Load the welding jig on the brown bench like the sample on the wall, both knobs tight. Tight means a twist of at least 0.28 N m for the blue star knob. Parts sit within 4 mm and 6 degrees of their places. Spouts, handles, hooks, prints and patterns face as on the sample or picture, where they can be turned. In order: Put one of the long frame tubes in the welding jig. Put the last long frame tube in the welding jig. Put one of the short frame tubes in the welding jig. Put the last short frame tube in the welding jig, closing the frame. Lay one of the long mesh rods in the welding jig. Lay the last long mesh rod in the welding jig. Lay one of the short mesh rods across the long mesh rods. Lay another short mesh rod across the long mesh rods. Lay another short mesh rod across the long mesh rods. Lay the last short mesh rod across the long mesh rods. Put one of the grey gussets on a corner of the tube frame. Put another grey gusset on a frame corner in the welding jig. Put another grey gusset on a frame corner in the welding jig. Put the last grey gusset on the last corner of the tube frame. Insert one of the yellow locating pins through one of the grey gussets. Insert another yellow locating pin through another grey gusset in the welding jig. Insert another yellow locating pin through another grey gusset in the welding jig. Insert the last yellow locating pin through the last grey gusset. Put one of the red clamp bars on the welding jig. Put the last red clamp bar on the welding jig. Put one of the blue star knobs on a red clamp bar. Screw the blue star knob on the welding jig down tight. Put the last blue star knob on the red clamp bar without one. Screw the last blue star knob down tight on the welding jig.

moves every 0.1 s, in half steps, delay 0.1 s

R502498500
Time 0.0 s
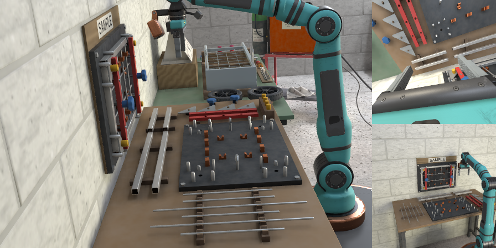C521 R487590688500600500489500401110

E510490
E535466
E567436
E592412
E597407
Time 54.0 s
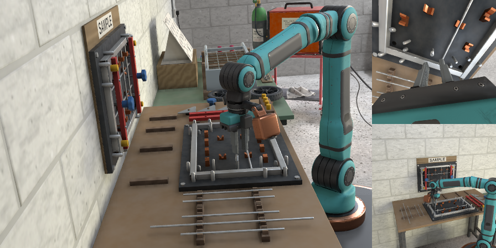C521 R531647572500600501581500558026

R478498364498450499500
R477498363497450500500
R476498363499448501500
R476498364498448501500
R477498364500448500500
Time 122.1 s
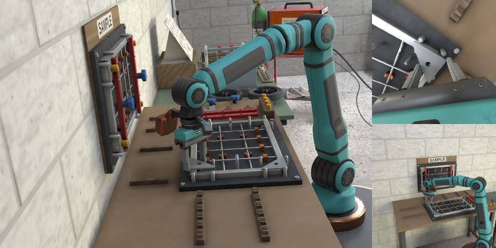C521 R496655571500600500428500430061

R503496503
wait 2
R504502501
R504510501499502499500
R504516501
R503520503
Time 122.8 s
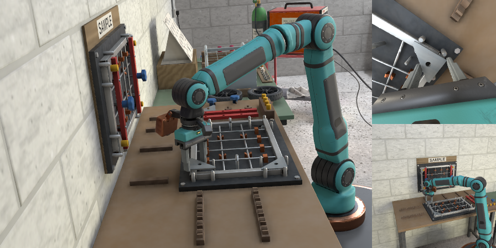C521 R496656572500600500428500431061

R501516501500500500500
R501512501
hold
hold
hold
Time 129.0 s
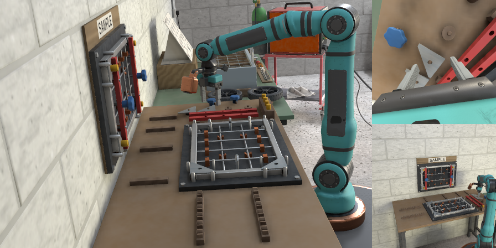C521 R514658732500600500570500428077

R501532499
R501514499
hold
hold
R501498499
hold
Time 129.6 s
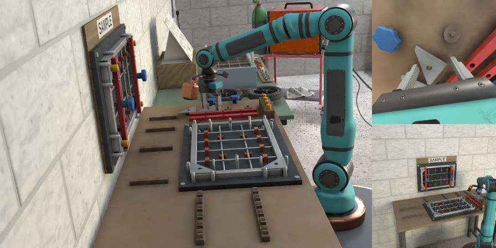C521 R514664732500600500570500428077

hold
R501498499500500500460
R501498499500500500460
R501498499500500500460
R501498499500500500490
R501498499501500501490
R501498499501500501490
hold
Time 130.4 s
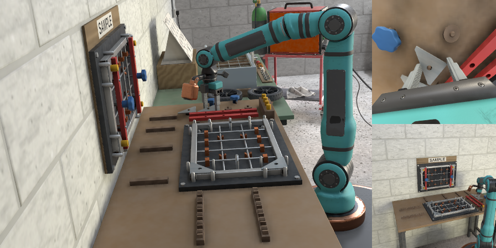C521 R514664732500600500570500428060

hold
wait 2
R501480499
R503462497500502500500
R500436492500512500500
R498424484500524500500
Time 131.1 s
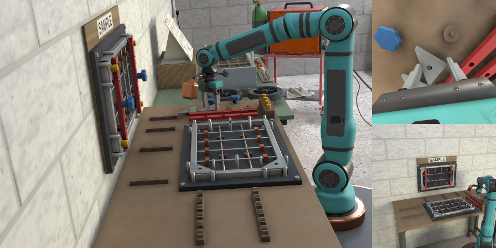C521 R514662732500600500570500428060

R495434476500536500500
R494456471500544500500
R492480468500548500500
R492492465500548500500
R492496465500548500500
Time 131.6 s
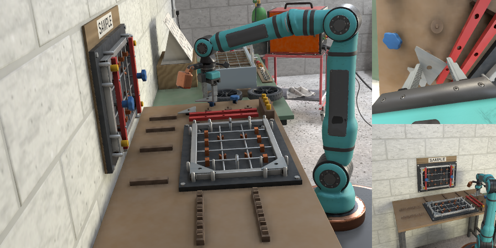C521 R513651727500600500551500414060

R493498465500550500500
R492498466499550502500
R492498468499550502500
R492498467500548502500
R492496466500548500500
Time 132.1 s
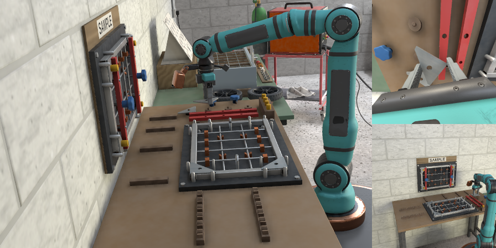C521 R511651721500600500517500402060

R494496465500548500500
R493496468500550500500
R493498466500550500500
R492498467500550500500
R492498467500550500500
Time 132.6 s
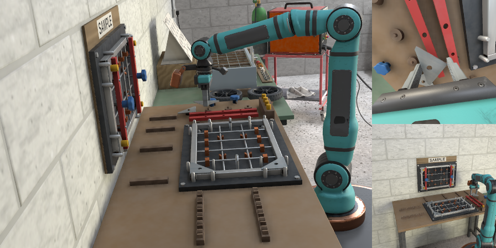C521 R509651714500600500482500402060

R493498467500548500500
R493496466500548500500
R492498466500548500500
R492496466500550500500
R492498467500550500500
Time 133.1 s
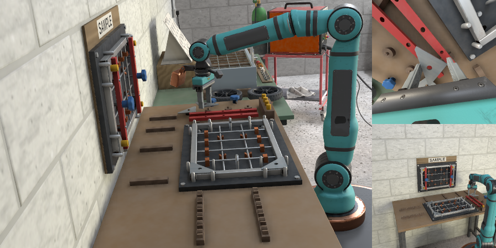C521 R507651707500600500449500414060

R493496468500550500500
R492498468501550502500
R491498467501550501500
R493498466500550500500
R492496465500548500500
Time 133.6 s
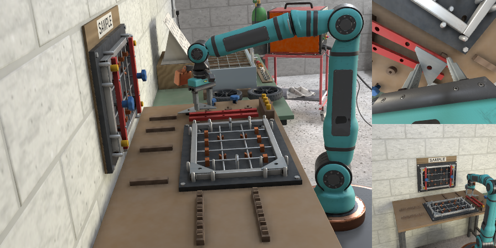C521 R505651701500600500422500438060

R494496467500548500500
R492498467500548500500
R492498467500550500500
R492498466500550500500
R492498468500550500500
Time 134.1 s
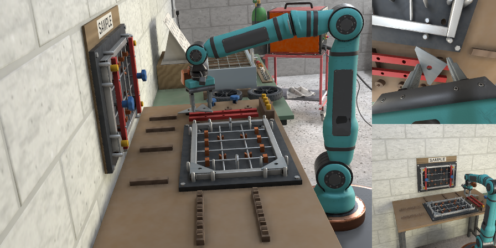C521 R503651694500600501405500468060

R494498467500550500500
R491498468500550500500
R493496467500550500500
R493496466500548500500
R493498466498548500500
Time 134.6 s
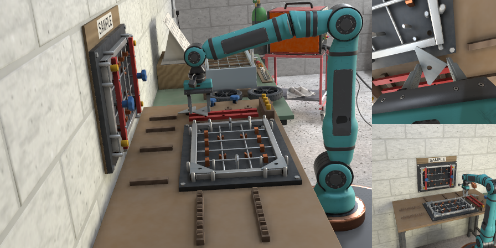C521 R501651687500600501400500504060

R492498467498548500500
R492498467500550500500
R492498469500550500500
R494498468500550500500
R493498468500548500500
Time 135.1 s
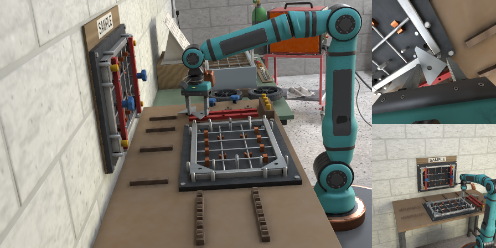C521 R499651680500600501408500539060

R493498468500548500500
R493500469500544500500
R495508475498536501500
R496514483498526501500
R499516490499516501500
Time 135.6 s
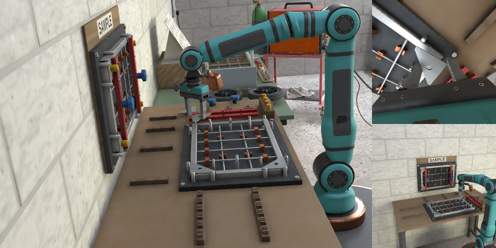C521 R497651674500600501425500566060

R502514496500508500500
R501508499
hold
hold
hold
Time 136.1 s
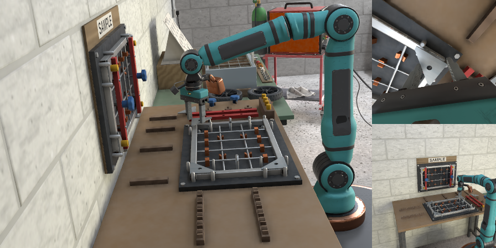C521 R497654673500600500430500572060

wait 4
R501498501
hold
hold
R503504500
R504510499
R504518499
R503520500
R503518500
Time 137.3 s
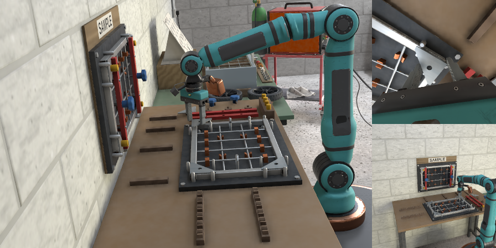C521 R497656673500600500430500572060

R503512500
hold
hold
hold
R500500500500502500516
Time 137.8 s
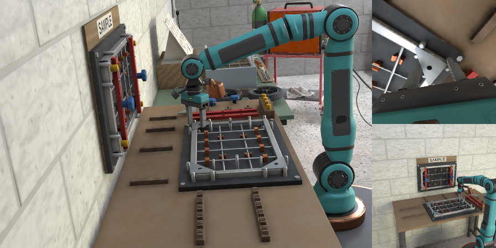C521 R497659673500600500430500572060

hold
hold
hold
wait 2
R503480500
R502462504
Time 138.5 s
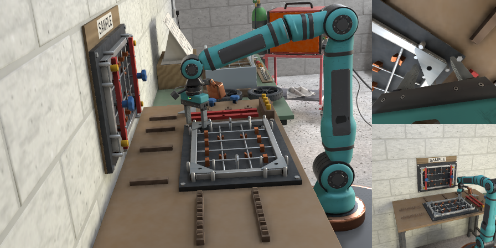C521 R497659673500600500431500572076

R499438524
R496430554
R491440591
R487462620
R486482639
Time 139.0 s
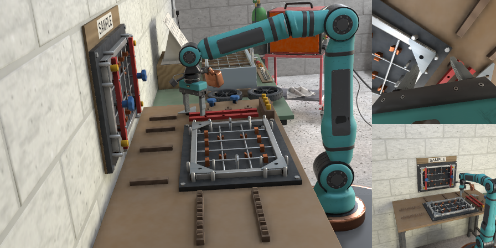C521 R496648682500600500431500572076

R485494646
R485498649
R483498647
R483502645
R484508635
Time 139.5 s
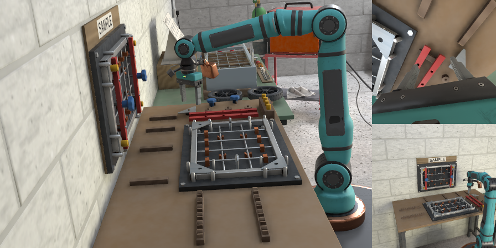C521 R492647712500600500431500572076

R489520609
R493530579
R497530544
R499522518
hold
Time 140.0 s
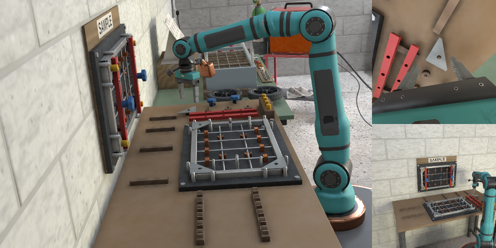C521 R490652730500600500431500572076

hold
hold
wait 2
R501514501
R501532501
R500552500
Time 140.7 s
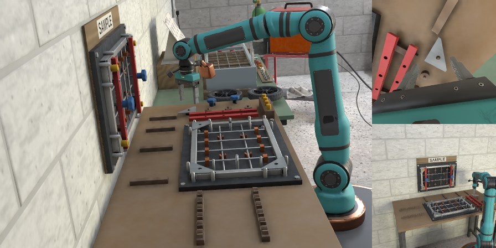C521 R490653731500600500431500572076

R501558499
R501548499
R501532499
hold
hold
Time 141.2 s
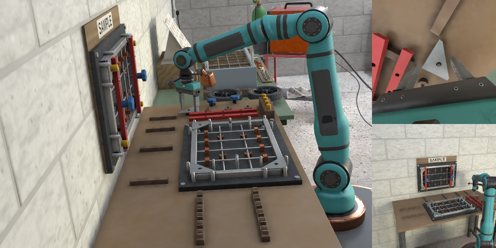C521 R490663731500600500431500572076

hold
hold
R501498499500498500460
R501498499500498500460
R501498499500500500460
R501498499500500500490
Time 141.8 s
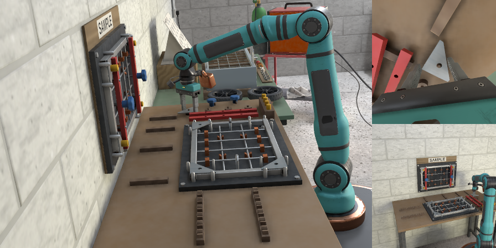C521 R490664731500600500430500572061

R501498499500500500490
R501498499500500500490
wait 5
R503480500
R506462497501498501500
R521436484501488501500
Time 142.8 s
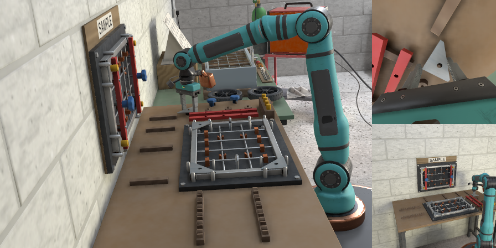C521 R490663731500600500430500572061

R538424470500478500500
R558434453500466500500
R571456442500458500500
R579480436500452500500
R580492433500450500500
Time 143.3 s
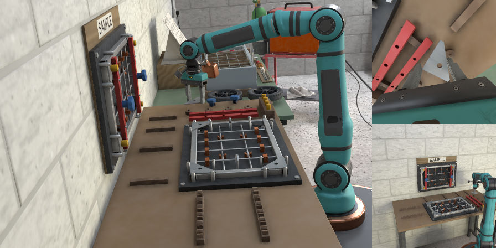C521 R499651723500600501418499557061

R581496434500450500500
R582498433500450500500
R582496434500450500500
R583498435500450500500
R581498435500450500500
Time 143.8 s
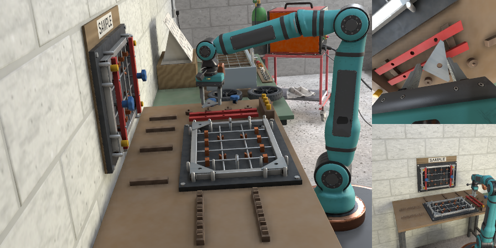C521 R516651710499600501403499524061

R582498434500450500500
R582498434498450500500
R582496435498450500500
R583496435498452500500
R582498434500452500500
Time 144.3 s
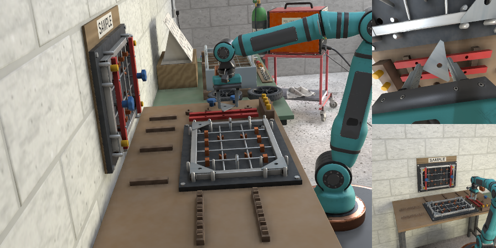C521 R532651697499600500401499488061

R583498434500450500500
R582498434500450500500
R582498435500450500500
R580498436500452500500
R580498438500452500500
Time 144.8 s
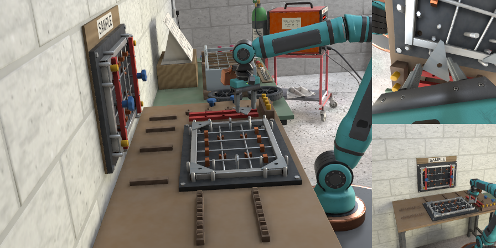C521 R549651683499600501411500454061

R574502441498454499500
R562508452498462499500
R546516465498472499500
R527516478
R512514490
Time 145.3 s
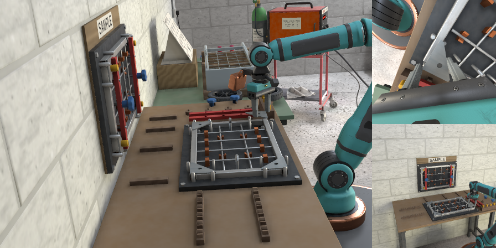C521 R562653673499600500427500432061

R504508496500498500500
hold
hold
R500498500
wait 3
R500504500
R500512500
